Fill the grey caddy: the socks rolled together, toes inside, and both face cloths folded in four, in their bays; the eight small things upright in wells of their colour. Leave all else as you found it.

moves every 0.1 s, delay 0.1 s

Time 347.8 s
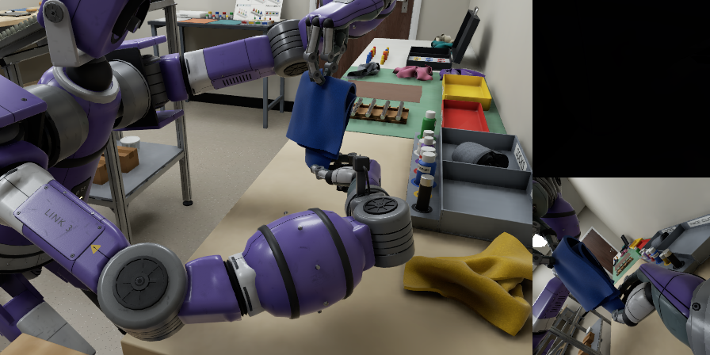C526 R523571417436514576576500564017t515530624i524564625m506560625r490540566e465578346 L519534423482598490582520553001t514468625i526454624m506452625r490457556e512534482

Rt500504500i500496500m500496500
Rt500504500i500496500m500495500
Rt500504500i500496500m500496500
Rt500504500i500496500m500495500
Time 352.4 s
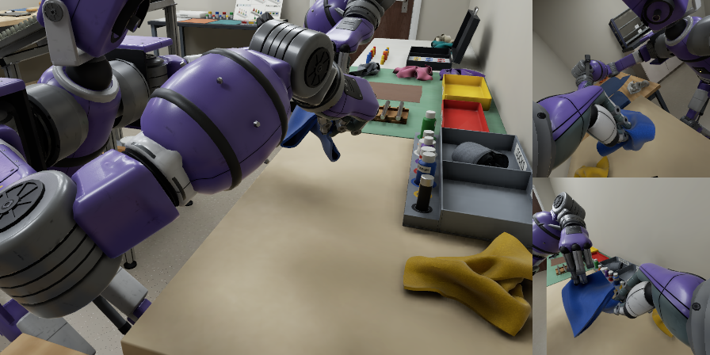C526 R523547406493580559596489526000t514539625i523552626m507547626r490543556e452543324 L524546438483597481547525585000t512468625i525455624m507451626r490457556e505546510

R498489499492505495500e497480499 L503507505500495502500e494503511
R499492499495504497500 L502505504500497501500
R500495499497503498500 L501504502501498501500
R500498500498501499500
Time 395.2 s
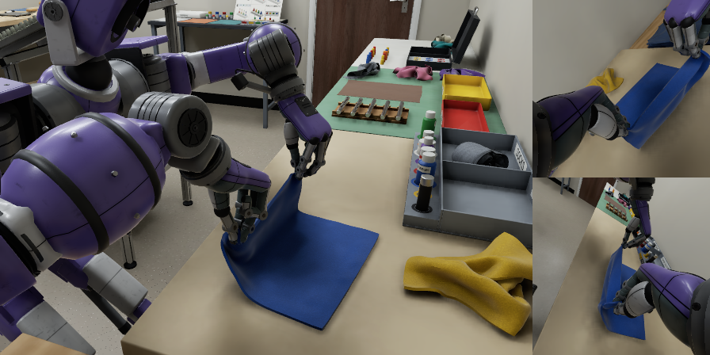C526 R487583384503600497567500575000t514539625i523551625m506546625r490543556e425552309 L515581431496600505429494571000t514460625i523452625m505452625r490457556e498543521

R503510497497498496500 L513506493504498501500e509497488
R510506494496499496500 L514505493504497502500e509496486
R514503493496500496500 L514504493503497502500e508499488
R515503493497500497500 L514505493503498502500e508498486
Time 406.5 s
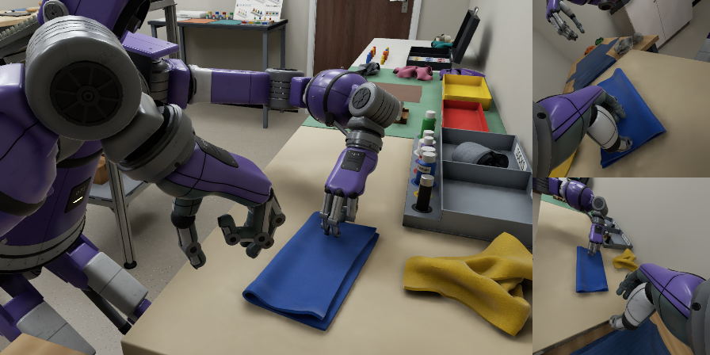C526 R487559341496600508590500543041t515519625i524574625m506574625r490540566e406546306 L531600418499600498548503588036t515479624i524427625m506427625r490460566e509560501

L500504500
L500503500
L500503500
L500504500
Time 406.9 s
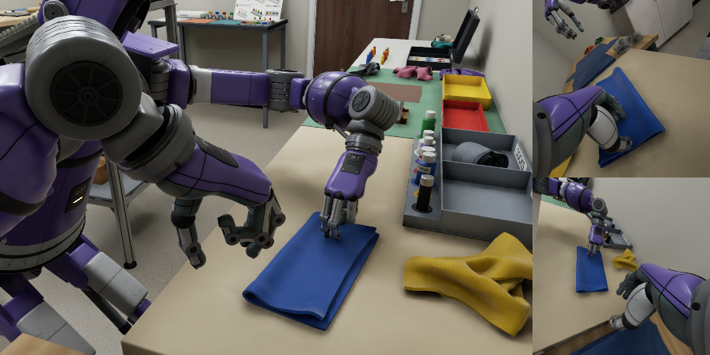C526 R487559341496600508590500543041t515519625i524574625m506574625r490540566e406546306 L531601418499600498548503588036t515479624i524427625m506427625r490460566e508561501

L500504500
L500504500m500500501
Lt499500500
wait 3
Lt500496500i500505500m500505500
hold
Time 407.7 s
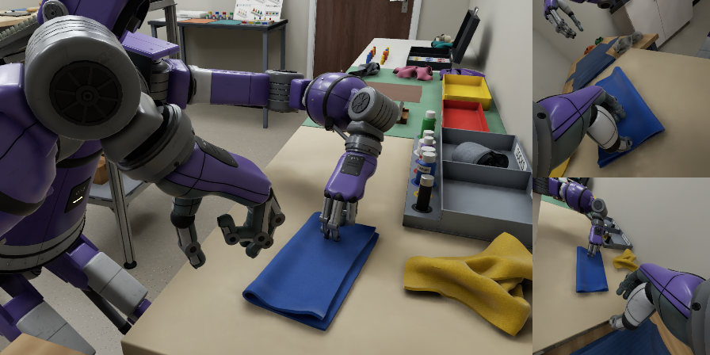C526 R487559341496600508590500543041t515519625i524574625m506574625r490540566e406546306 L531602418499600498548503588036t515479624i524428625m506428625r490460566e508561501

Lt500496500i500505500m500505500
Lt500496500i500505500m500505500
Lt500496500i500505500m500505500
Lt500496500i500506500m500506500
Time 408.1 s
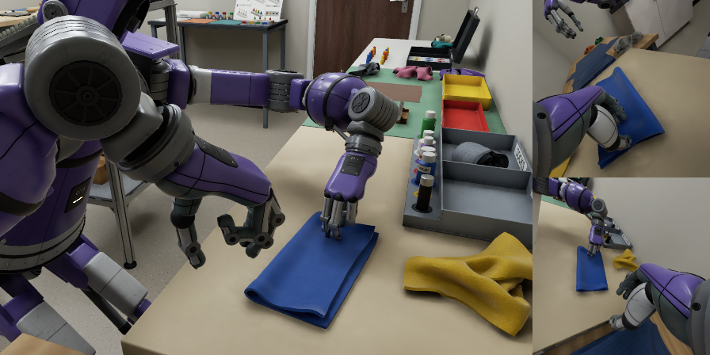C526 R487559341496600508590500543041t515519625i524574625m506574625r490540566e406546306 L531602418499600497548503588026t515476624i524434626m506434626r490460566e508561501

Lt500495500i500506500m500506500
Lt500495500i500506500m500506500
Lt500495500i500507500m500506500
Lt500494500i500507500m500506500
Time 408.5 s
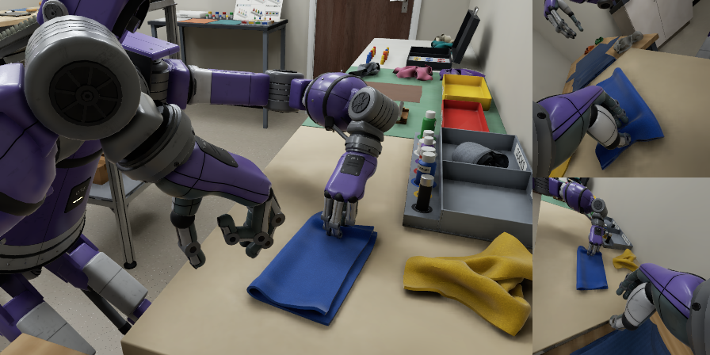C526 R487559341496600508590500543041t515519625i524574625m506574625r490540566e406546306 L531602418499600497548503588015t515472625i524441626m506441626r490460566e508561501

Lt500494499i500508499m500506499
Lt500494500i499508499m500507499
Lt500494499i499508498m500507499
Lt500499499i499507498m500507499
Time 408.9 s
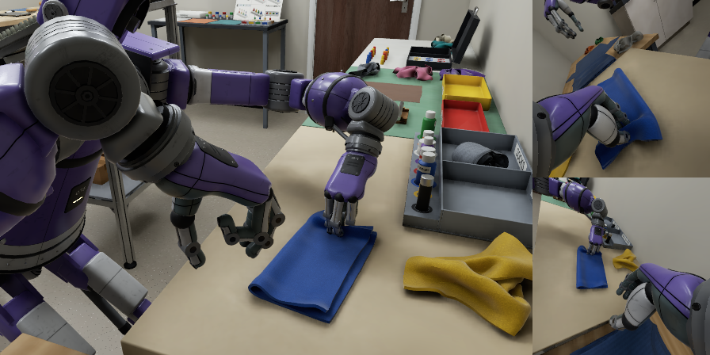C526 R487559341496600508590500543041t515519625i524574625m506574625r490540566e406546306 L531602418499600497548503588007t515469625i524447626m507446626r490460566e508561501

Lt500496499i499503499m499505499
L500504501t501485496i497507497m499506496r500500499
Lt502474491i496512495m498510493r500500497
Lt504467487i495516493m498514491
Lr500500497
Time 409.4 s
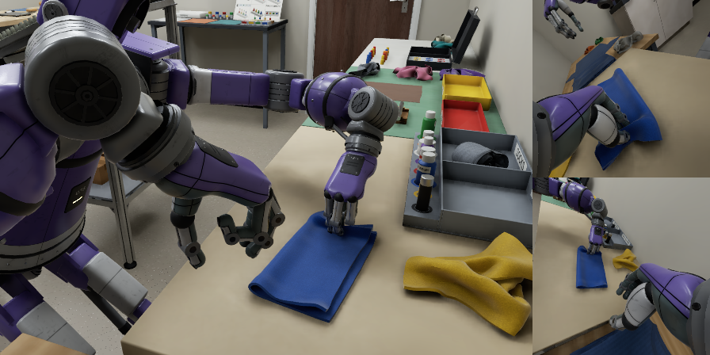C526 R487559341496600508590500543041t515519625i524574625m506574625r490540566e406546306 L531602418499600498548503588004t514468624i524449626m506448626r490460564e508561501

Li494514494r500500497
Lt503468487m497515492
Lt503468487i493515493r500500497
Lt504468487
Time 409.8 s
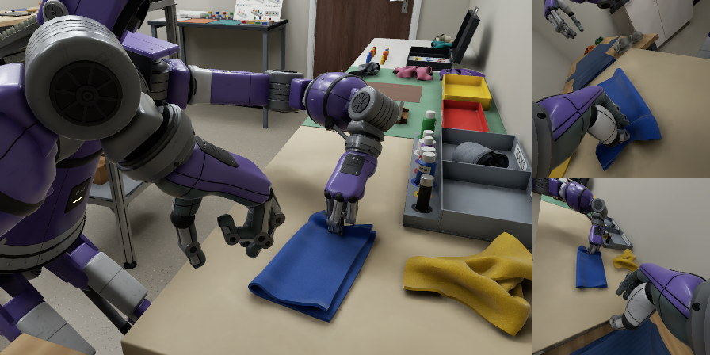C526 R487559341496600508590500543041t515519625i524574625m506574625r490540566e406546306 L531602418499600498548503588003t514467625i522450626m507449625r490460561e508561501

Li496516493r500499497
Lm499515492
Lr500499498
Lr500499499
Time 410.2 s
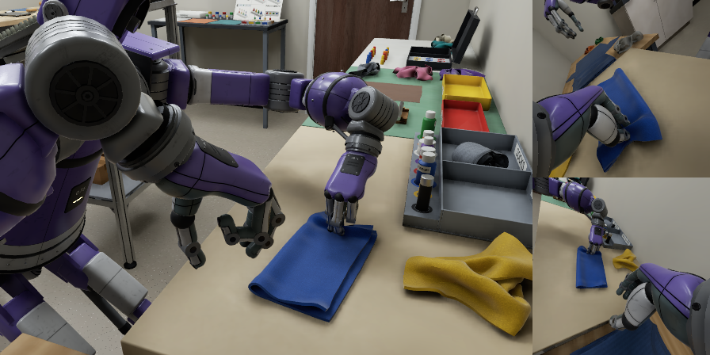C526 R487559341496600508590500543041t515519625i524574625m506574625r490540566e406546306 L531602418499600497548503588003t515468625i524451625m506449626r490458557e508561501

Lr500499499
Lr500499499
Lr500499499
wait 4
L500500500
L500499499
L500496499
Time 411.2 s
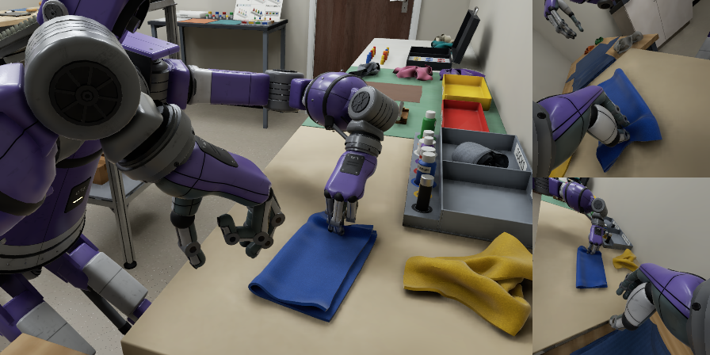C526 R487559341496600508590500543041t515519625i524574625m506574625r490540566e406546306 L531601418499600498548502588003t515468625i524451625m506449626r490457555e509561501

L499490498
L498485496
L497483495499500501500
L497481494m499515491
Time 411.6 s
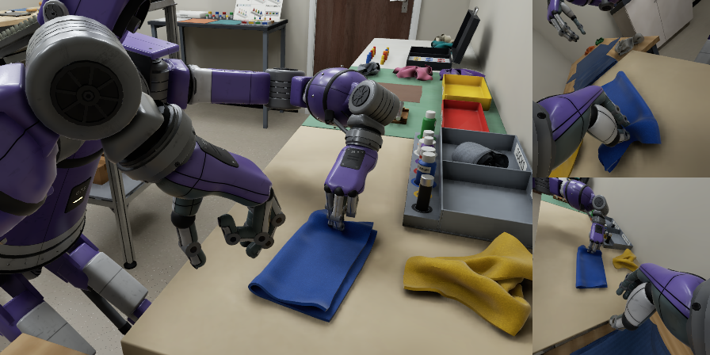C526 R487559341496600508590500543041t515519625i524574625m506574625r490540566e406546306 L530597417499600498548503588003t515468625i524451625m506449626r490457555e509559500

L497481494498500501500
L496481493497500502500
L496482493497500502500
L496481493497500501500
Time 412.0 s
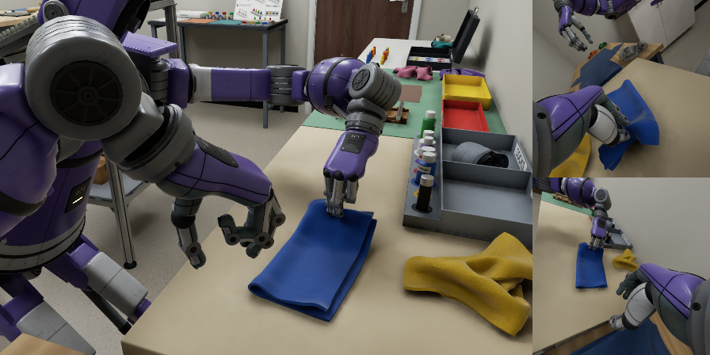C526 R487559341496600508590500543041t515519625i524574625m506574625r490540566e406546306 L528588414496600494548507588003t515468625i524451625m506449626r490457555e510557498

L496483494498499501500e501491499
L496483494498499502500
L496484494497500502500
L497487494
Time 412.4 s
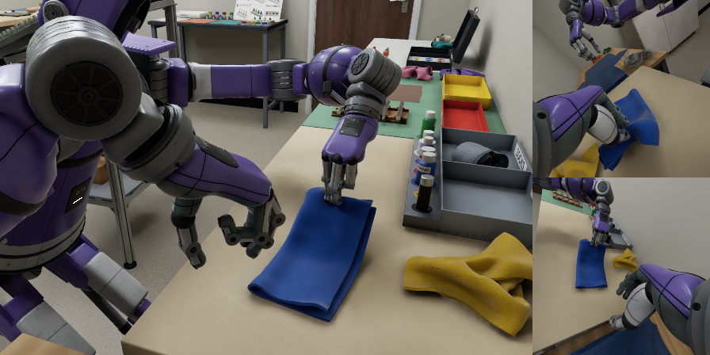C526 R487559341496600508590500543041t515519625i524574625m506574625r490540566e406546306 L527580411494599491547511588003t515468625i524451625m506449626r490457555e510554497

L498490496498500501500
L498493497
L499495498
hold
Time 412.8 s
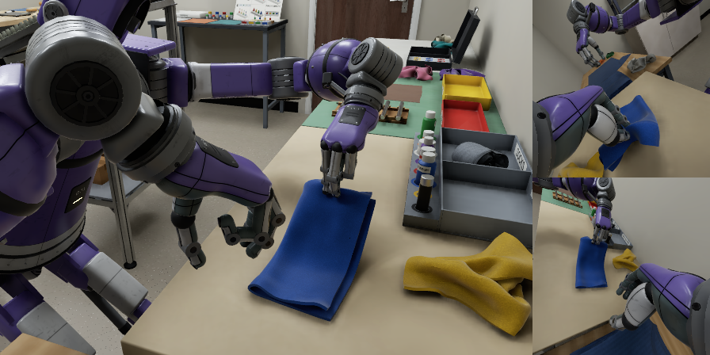C526 R487559341496600508590500543041t515519625i524574625m506574625r490540566e406546306 L525576409493599488547514587002t515468625i524451625m506449626r490457555e511553496

hold
hold
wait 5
L499498499
L499495498499499500500
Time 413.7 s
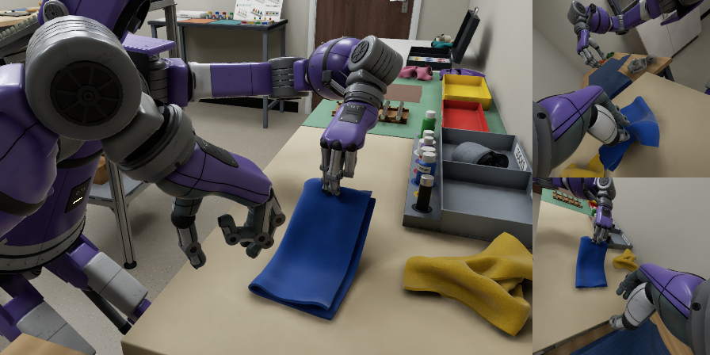C526 R487559341496600508590500543041t515519625i524574625m506574625r490540566e406546306 L525576409493599488547514587002t515468625i524451625m506449626r490457555e511553496

L498492496498499500500
L497489494
L496485492498499500500
L495482491497499500500
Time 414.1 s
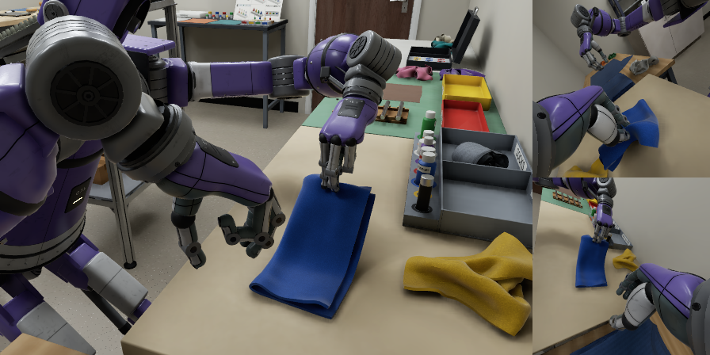C526 R487559341496600508590500543041t515519625i524574625m506574625r490540566e406546306 L524572407493599486545515588002t515468625i524451625m506449626r490457555e511551495

L494481490496499501500
L494481490496499501500
L495481490497499500500e501490495
L495479490497499500500e501488495
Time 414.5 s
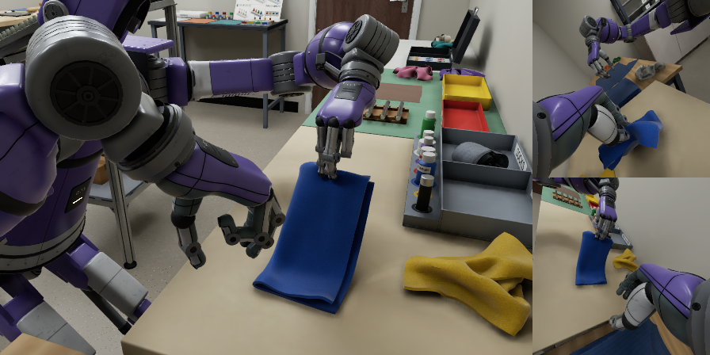C526 R487559341496600508590500543041t515519625i524574625m506574625r490540566e406546306 L522564402493598481544520588002t515468625i524451625m506449626r490457555e512548493

L496479491496499500500
L498480493496498500500
L499478495496498500500
L500478496496498500500
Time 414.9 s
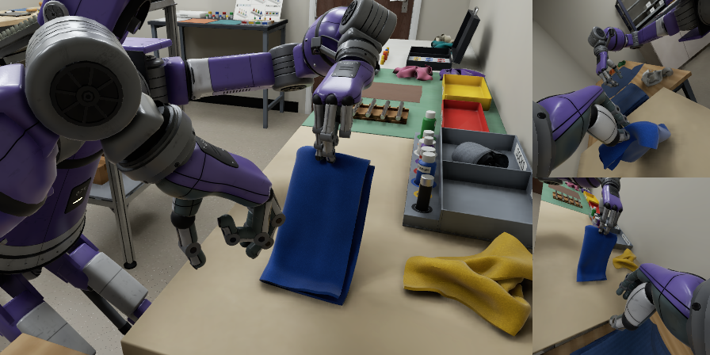C526 R487559341496600508590500543041t515519625i524574625m506574625r490540566e406546306 L521554398494597476542525587002t515467625i524451625m506449626r490457555e512545491

L502478497496497500500
L504477499496497499500
L506478502496497499500t504467487
L507479503496497500500e498489504
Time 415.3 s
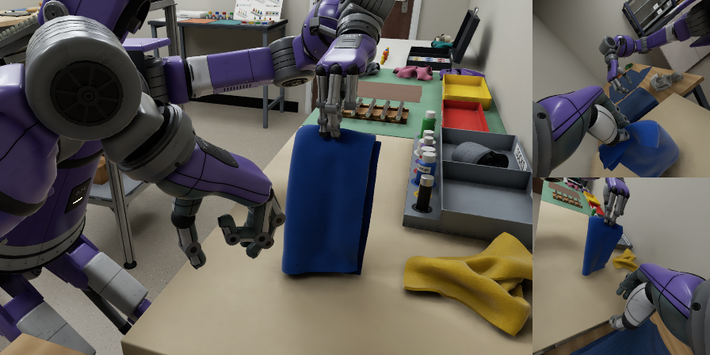C526 R487559341496600508590500543041t515519625i524574625m506574625r490540566e406546306 L522545397495595470539529587002t514467625i524451625m506449626r490457555e512542490

L507479504496497499500e497489504
L508479505496496499500i495516493
L508481504496496499500
L508483504497497499500
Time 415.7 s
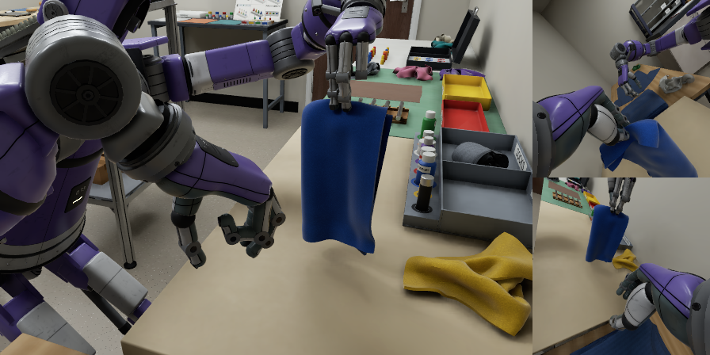C526 R487559341496600508590500543041t515519625i524574625m506574625r490540566e406545306 L525536399498594465535534588002t514467625i524451625m506448627r490457555e511538492

L506485504498498500500
L504488503498498500500
L503492501
L502495501499499499500
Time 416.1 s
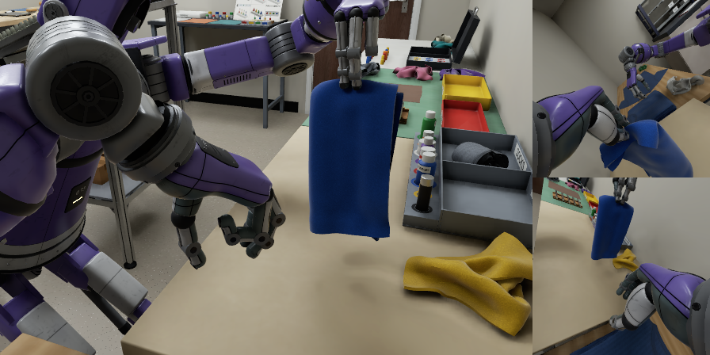C526 R487559341496600508590500543041t515519625i524574625m506574625r490540566e406545306 L528529400500592461531537587002t514467625i523450625m506448627r490457555e511536492

hold
hold
L500500500
hold
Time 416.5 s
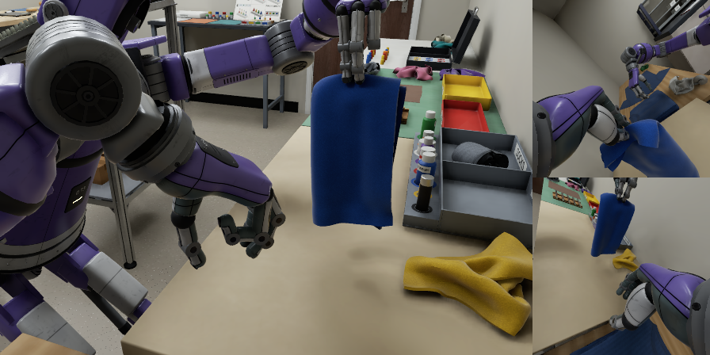C526 R487559341496600508590500543041t515519625i524574625m506574625r490540566e406545306 L528528400501592460531537587002t514467625i523450625m506448627r490457555e510535492

hold
hold
hold
hold
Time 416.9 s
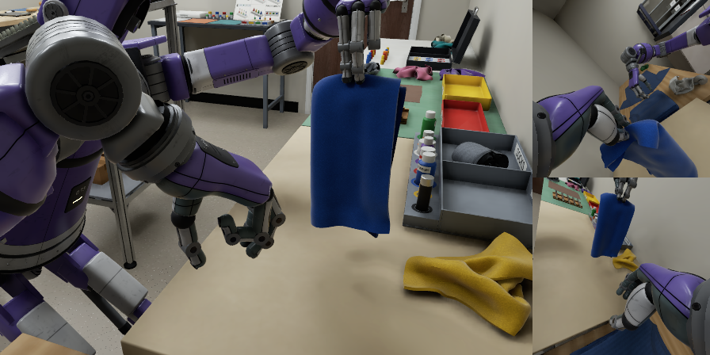C526 R487559341496600508590500543041t515519625i524574625m506574625r490540566e406545306 L528528400501592460531537587002t514467625i523450625m506448627r490457555e510535492

hold
hold
hold
hold
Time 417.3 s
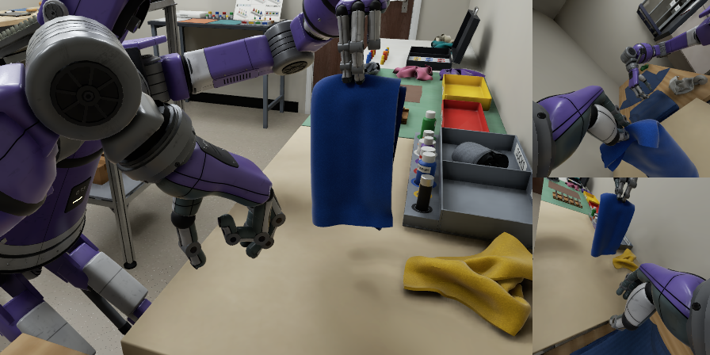C526 R487559341496600508590500543041t515519625i524574625m506574625r490540566e406545306 L528528400501592460531537587002t514467625i523450625m506448627r490457555e511535492

hold
hold
hold
hold
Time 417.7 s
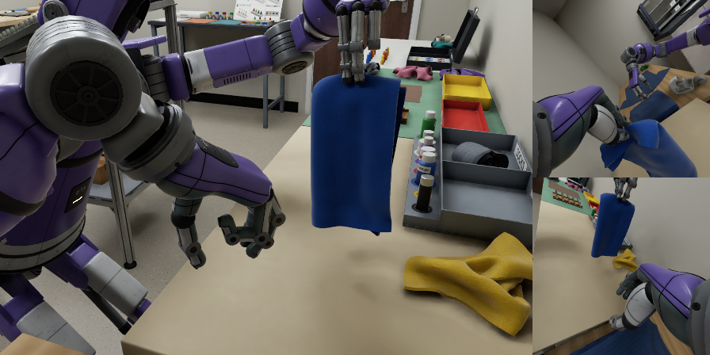C526 R487559341496600508590500543041t515519625i524574625m506574625r490540566e406545306 L528528400501592460531537587002t514467625i523450625m506448627r490457555e511535492

hold
hold
hold
hold
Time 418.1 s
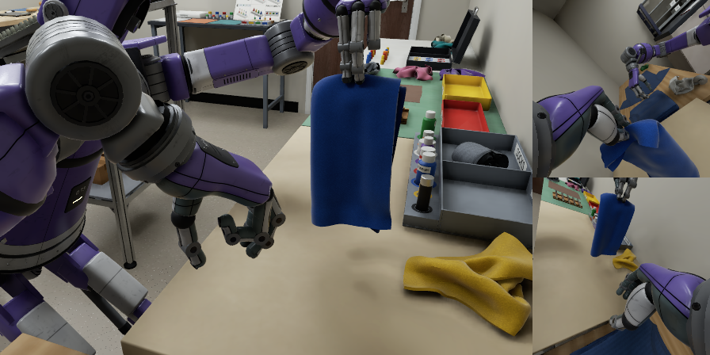C526 R487559341496600508590500543041t515519625i524574625m506574625r490540566e406545306 L528528400501592460531537587002t514467625i523450625m506448627r490457555e511535492

hold
hold
hold
hold
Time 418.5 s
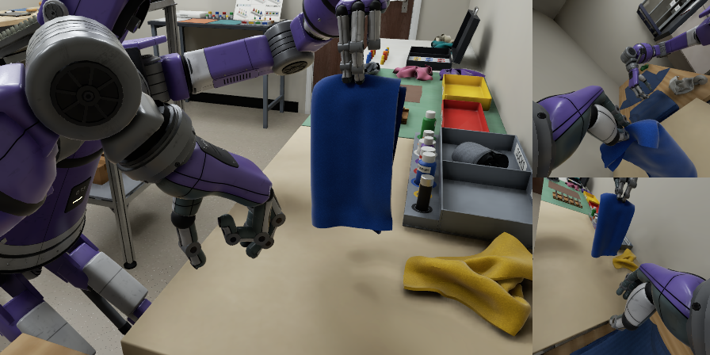C526 R487559341496600508590500543041t515519625i524574625m506574625r490540566e406545306 L528528400501592460531537587002t514467625i523450625m506448627r490457555e511535492

hold
hold
hold
hold
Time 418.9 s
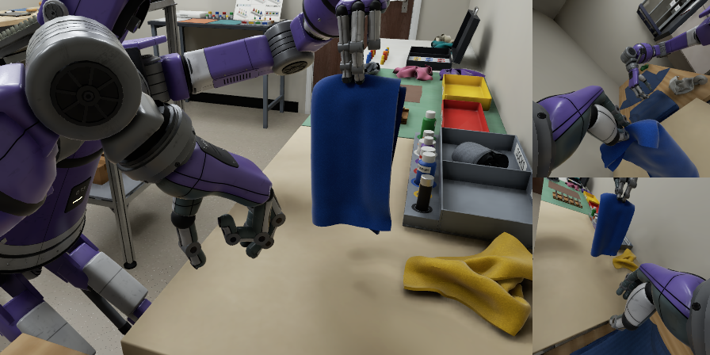C526 R487559341496600508590500543041t515519625i524574625m506574625r490540566e406545306 L528528400501592460531537587002t514467625i523450625m506448627r490457555e511535492

hold
hold
hold
hold
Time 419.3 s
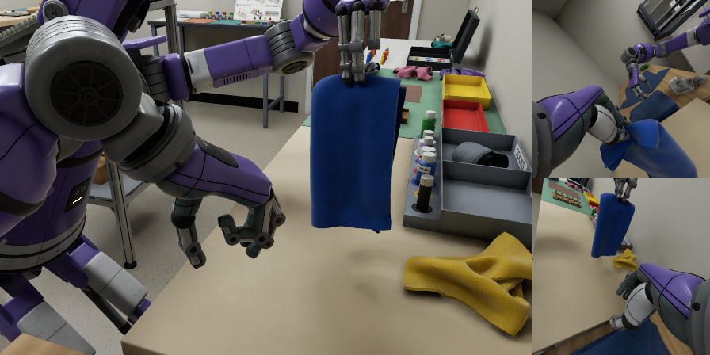C526 R487559341496600508590500543041t515519625i524574625m506574625r490540566e406545306 L528528400501592460531537587002t514467625i523450625m506448627r490457555e511535492

hold
hold
hold
hold
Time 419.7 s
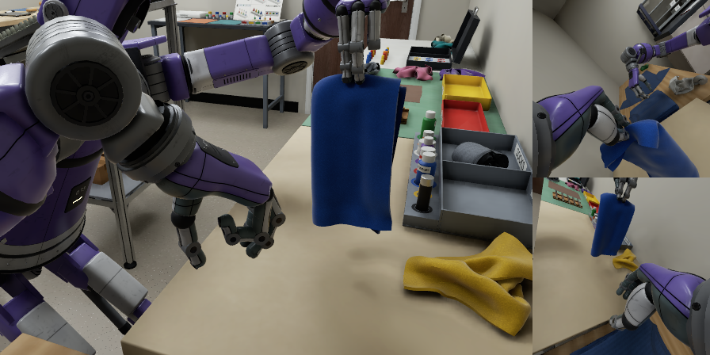C526 R487559341496600508590500543041t515519625i524574625m506574625r490540566e406545306 L528528400501592460531537587002t514467625i523450625m506448627r490457555e511535492

hold
hold
hold
L501498500499500500500
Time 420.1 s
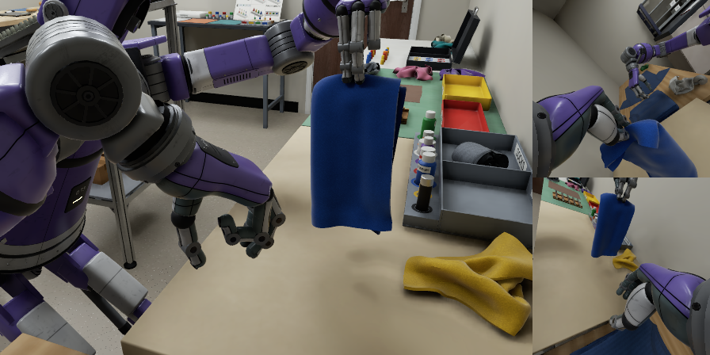C526 R487559341496600508590500543041t515519625i524574625m506574625r490540566e406545306 L528528400501592460531537587002t514467625i523450625m506448627r490457555e511535492

L501496500
L501493499499499499500
L502490499498498499500
L503488499498498498500
